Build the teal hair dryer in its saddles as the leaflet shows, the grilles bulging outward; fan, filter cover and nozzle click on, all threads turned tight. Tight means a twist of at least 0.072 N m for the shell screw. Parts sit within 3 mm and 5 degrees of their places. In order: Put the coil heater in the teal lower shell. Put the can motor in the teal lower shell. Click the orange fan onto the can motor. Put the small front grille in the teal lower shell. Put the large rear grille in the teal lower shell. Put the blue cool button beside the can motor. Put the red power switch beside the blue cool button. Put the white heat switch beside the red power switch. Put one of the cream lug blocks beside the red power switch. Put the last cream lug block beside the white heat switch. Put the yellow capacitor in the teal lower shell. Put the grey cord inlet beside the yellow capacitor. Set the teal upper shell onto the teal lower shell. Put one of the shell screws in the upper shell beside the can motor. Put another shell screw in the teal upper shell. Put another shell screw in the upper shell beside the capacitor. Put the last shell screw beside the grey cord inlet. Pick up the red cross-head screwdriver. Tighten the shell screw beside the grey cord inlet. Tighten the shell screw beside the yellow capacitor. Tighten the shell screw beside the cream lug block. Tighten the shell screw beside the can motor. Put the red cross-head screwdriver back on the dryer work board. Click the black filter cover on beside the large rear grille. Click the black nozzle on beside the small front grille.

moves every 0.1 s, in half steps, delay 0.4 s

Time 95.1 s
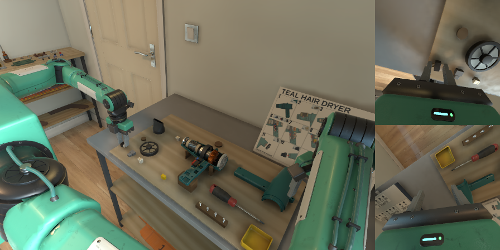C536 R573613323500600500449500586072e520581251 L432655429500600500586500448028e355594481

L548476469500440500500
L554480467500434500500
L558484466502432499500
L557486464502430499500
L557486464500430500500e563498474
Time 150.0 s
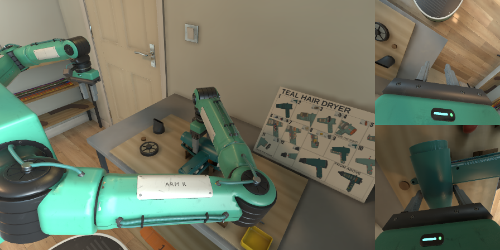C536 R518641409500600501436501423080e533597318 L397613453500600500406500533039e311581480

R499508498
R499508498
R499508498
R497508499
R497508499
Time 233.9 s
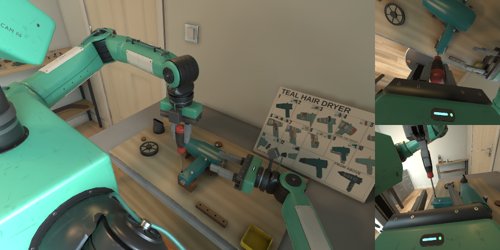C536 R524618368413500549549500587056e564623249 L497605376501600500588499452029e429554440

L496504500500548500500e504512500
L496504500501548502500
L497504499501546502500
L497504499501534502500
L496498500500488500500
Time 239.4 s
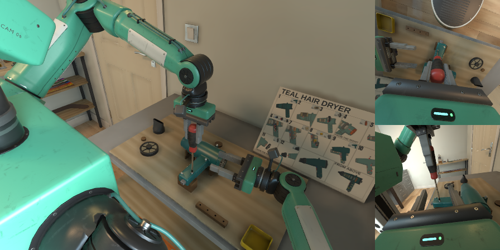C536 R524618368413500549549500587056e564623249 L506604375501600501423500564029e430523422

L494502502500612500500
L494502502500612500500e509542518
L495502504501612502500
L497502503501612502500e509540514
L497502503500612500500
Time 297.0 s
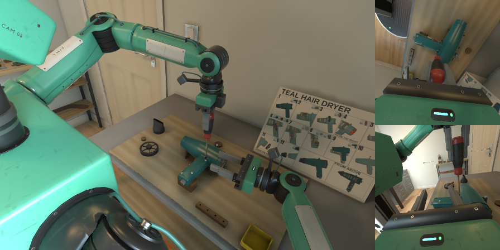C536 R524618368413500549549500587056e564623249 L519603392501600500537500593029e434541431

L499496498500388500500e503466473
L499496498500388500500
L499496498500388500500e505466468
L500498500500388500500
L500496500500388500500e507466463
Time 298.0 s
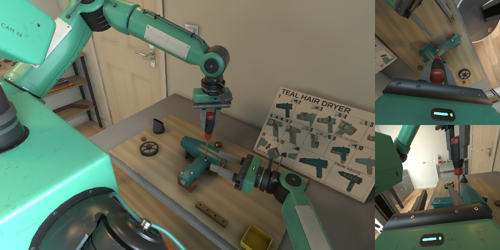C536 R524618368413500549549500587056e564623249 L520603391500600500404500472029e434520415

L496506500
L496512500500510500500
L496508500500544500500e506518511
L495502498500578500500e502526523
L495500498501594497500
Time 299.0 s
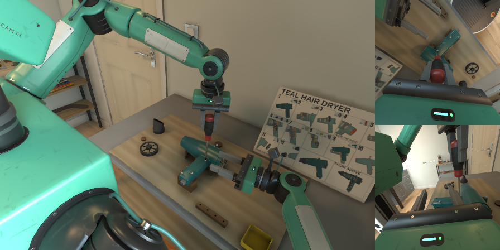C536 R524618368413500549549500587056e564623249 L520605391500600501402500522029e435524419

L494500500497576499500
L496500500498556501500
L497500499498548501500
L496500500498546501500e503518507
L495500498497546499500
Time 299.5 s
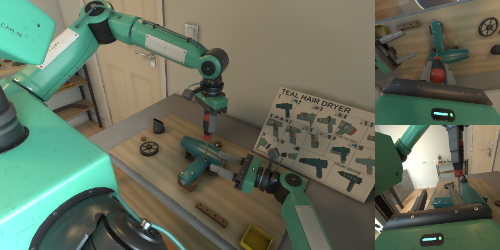C536 R524618368413500549549500587056e564623249 L519605391501600501457500590029e434533426

L495500498500546500500
L497500497498546501500
L497502499498546501500e505518507
L496502500498546501500
L496502500498544501500
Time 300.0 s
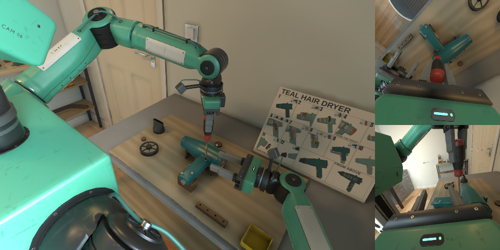C536 R524618368413500549549500587056e564623249 L519605392501600501502499600029e434537429

L496502500498534501500
L497498499500490500500
L497498499
hold
hold
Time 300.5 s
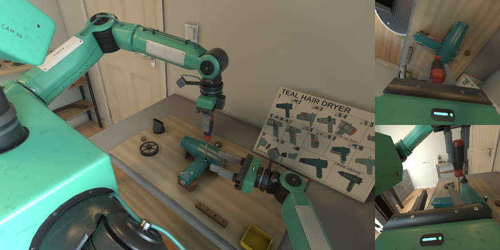C536 R524618368413500549549500587056e564623249 L519605392500600500543499590029e434541431

hold
L496494500
L496490500
L497488499
L498486501500498500500
L502478506500484500500e501486491
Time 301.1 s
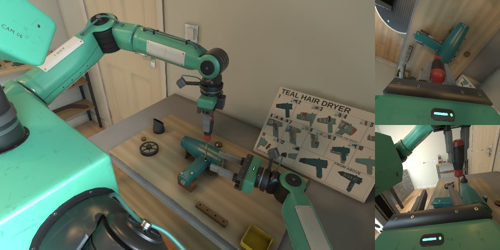C536 R524618368413500549549500587056e564623249 L519605392500600500536499593029e435542431

L506470511500464500500e501478487
L511468519500436500500e503476484
L516472526500412500500e506476481
L519478529500402500500e509478479
L520486531500400500500e511482479
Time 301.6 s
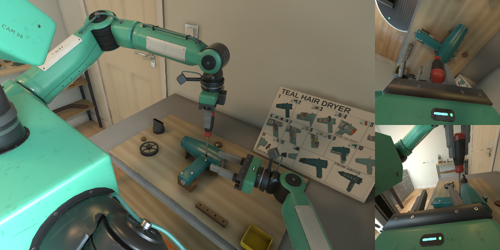C536 R524618368413500549549500587056e564623249 L520601393500600500528500596029e434539430

L520492531500400500500e514486480
L518496532502400499500e516490479
L518498532502400499500e516490479
L518504530500400500500e520494480
L518512532500400500500e521498482
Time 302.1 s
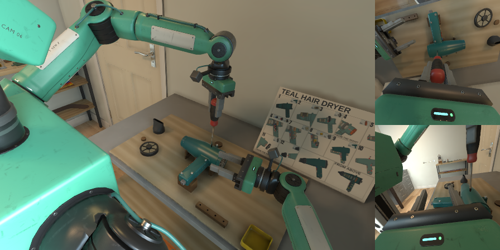C536 R524618368413500549549500587056e564623249 L525595400500600500445500583029e435532425

L518520530501406497500e522504483
L512524521501428497500e519508489
L505524513500454500500e517512494
L500514506500478500500
L498504501
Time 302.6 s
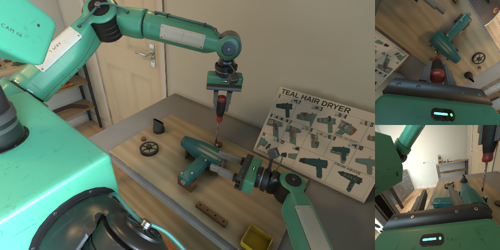C536 R524618368413500549549500587056e564623249 L531598409499600500400499502029e439530419

hold
L496496500500500500500
L496498500500494500500
L496500501500462500500
L497504503500434500500e504512505
L496506501500456500500
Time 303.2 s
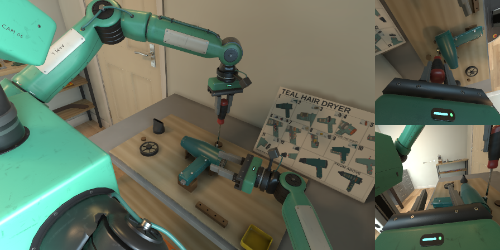C536 R524618368413500549549500587056e564623249 L533602411500600501404500472029e442531418

L494510500499502498500
L495506498499554498500
L495502498500592500500e503528518
L495502498500610500500
L494504500498614501500e501534521
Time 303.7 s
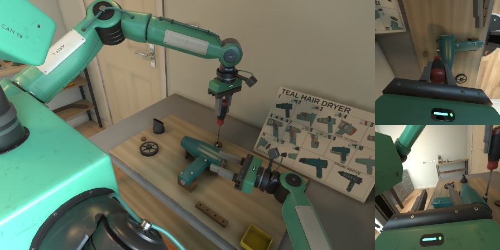C536 R524618368413500549549500587056e564623249 L533603412500600500418500443029e442532418

L494504500498612501500
L494502500500612500500e502530516
L494502500500614500500
L492502501498612501500e501528515
L493502503498612501500e502526512
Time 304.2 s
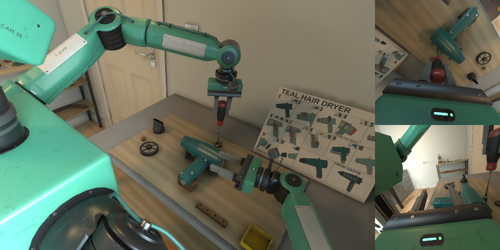C536 R524618368413500549549500587056e564623249 L532604412500600500405500531029e440539425

L494502500500614500500e504528511
L494502502500614500500
L494502502500612500500e507528508
L497502503501612502500
L496502501501614502500e510524503
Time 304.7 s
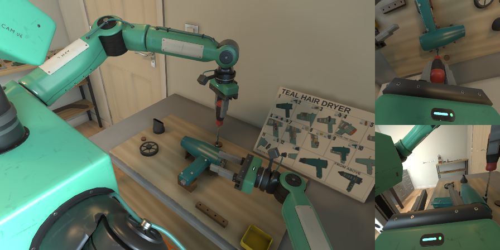C536 R524618368413500549549500587056e564623249 L532604412501600500471500596029e439544428

L496502501500614500500
L496502501500612500500e510522503
L498502501501612502500
L500502500501614502500e512520498
L500502500500614500500
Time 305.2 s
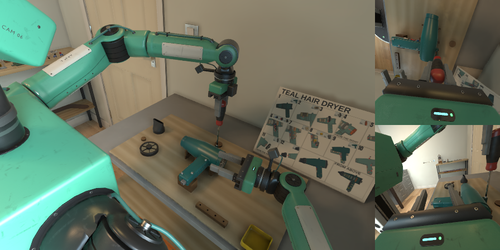C536 R524618368413500549549500587056e564623249 L532604413501600500578499563029e440551431

L498502501500612500500e508514499
L497502499500612500500e507508497
L499502498500604500500e509506495
L499502498500566500500
hold
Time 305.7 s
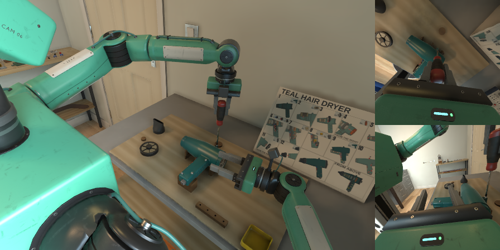C536 R524618368413500549549500587056e564623249 L532604413500600500596500471029e441555432

L497502499500504500500
hold
hold
L496496501
L497490503500492500500
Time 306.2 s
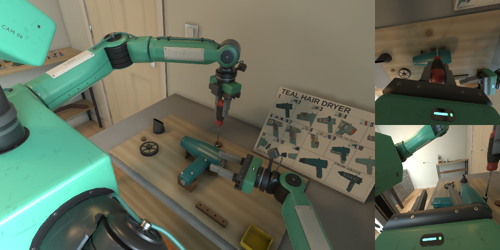C536 R524618368413500549549500587056e564623249 L533604413500600500554500416029e441556432

L495488504500452500500
L494490500503408501500e500484494
L492492501501390502500e500482494
L493494498500390500500e500482494
L493498498500390500500
L495498498500388500500e502486493
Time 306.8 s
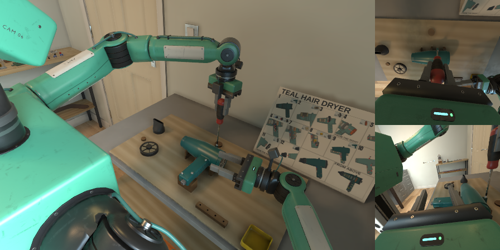C536 R524618368413500549549500587056e564623249 L533603414500600500573500432029e441555432

L495498498500388500500
L494496496500388500500e504484492
L495496498501388502500
L496496495498388501500e504480488
L497498497500388500500
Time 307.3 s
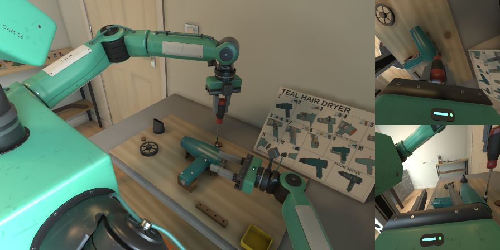C536 R524618368413500549549500587056e564623249 L532602413500600500595500532029e440550431

L497496497500388500500e505478485
L499498496500388500500
L499496496500388500500e507480485
L499498498500388500500
L499496498500388500500e507480480
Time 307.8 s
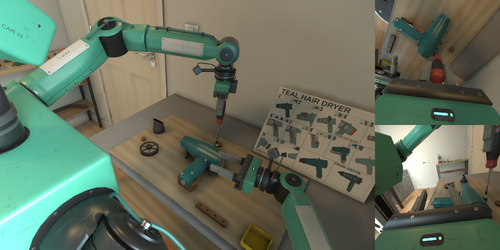C536 R524618368413500549549500587056e564623249 L531602413500600500517500599029e439544428

L499498498500388500500
L502496499500388500500e509478478
L500498500500390500500
L500496500500388500500e508478476
L498498501500388500500
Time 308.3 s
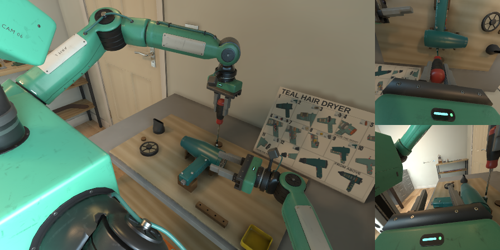C536 R524618368413500549549500587056e564623249 L532602412500600500421500561029e440537424

L499496503500396500500e505498492
L498498501500436500500
hold
hold
hold
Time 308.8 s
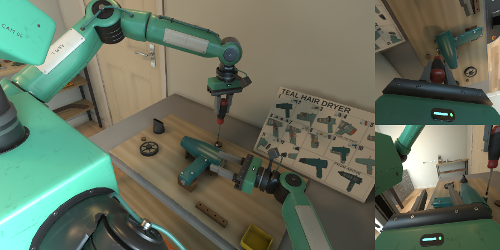C536 R524618368413500549549500587056e564623249 L533602412500600500412500452029e441531418

L496504500
L493512498499510498500
L493510498499550498500
L495502498500590500500
L495500498500608500500e501532521
L493500498499612498500
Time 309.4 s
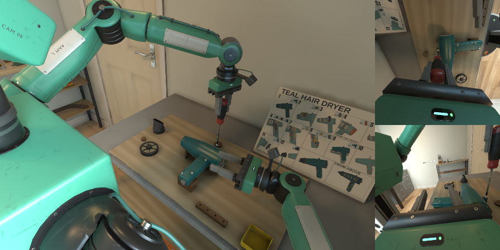C536 R524618368413500549549500587056e564623249 L533603412500600500417500444029e441531418

L493500498499612498500e501530519
L494500500498612501500
L494500500498612501500e504530516
L494500500498610501500
L494500500500612500500e504528511
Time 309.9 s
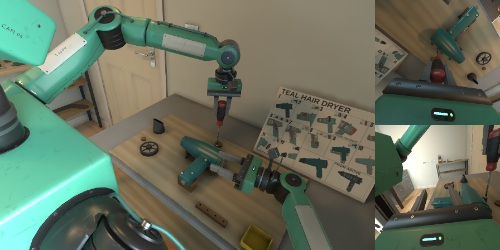C536 R524618368413500549549500587056e564623249 L532604412501600500405501531029e440538425

L494500500500612500500
L494500502500612500500e506530511
L494500502498612501500e507524506
L496500501498610501500
L496502501501610502500e510526503
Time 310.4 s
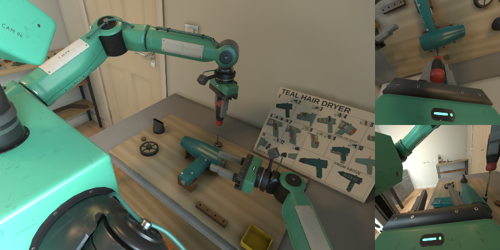C536 R524618368413500549549500587056e564623249 L532604412501600500482500598029e439545429

L496502501501612502500
L496502501501612502500e509520501
L498502501501612502500
L498502501501612502500e512518498
L498502501501612502500
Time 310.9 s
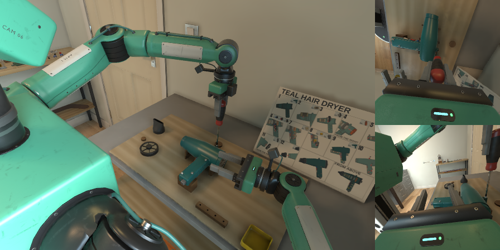C536 R524618368413500549549500587056e564623249 L532604413501600500571500571029e439550431

L500502500500612500500
L499502498500612500500e510518498
L499502498500604500500
L497502499500564500500
hold
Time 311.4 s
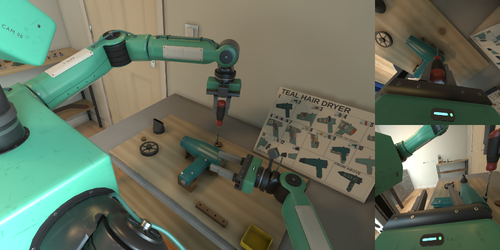C536 R524618368413500549549500587056e564623249 L532604413500600500596500471029e441555432

hold
hold
L497494499
L496490501501492502500
L496488501503452501500e504486492
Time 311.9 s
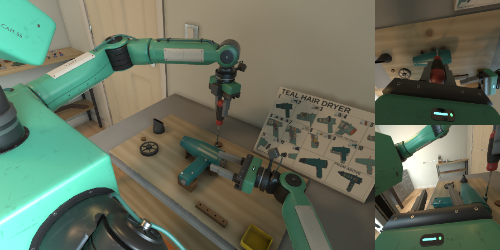C536 R524618368413500549549500587056e564623249 L533604413500600500553500415029e441558432

L496490500502408499500e500480494
L494492500500392500500e500486496
L494496500498390501500e500488496
L494498500500388500500
L495498498501388502500e502486493
